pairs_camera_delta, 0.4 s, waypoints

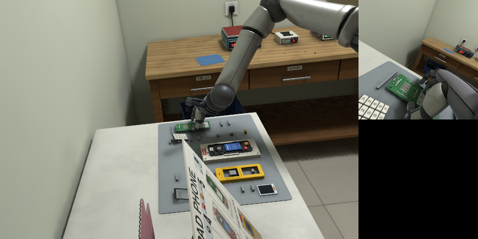R 45 21 1129, -37 82 45, -5 -50 87, 31, tips 13 10 91, 13 70 91, 6 37 62, -8 34 55. Base. Camera 1418, -9 -86 -50

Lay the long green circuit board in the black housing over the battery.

position x=+0 y=+2 z=+1 rotation rx=+0.0 ry=-0.6 rz=-0.2 grip=-1 thumb thumb_x=+0 thumb_y=+1 thumb_z=-1 index index_x=+0 index_y=-2 index_z=+0 middle middle_x=+0 middle_y=+0 middle_z=+0 ring ring_x=+0 ring_y=+0 ring_z=-1 | base forward=+0 left=+0 turn_left=+0.0
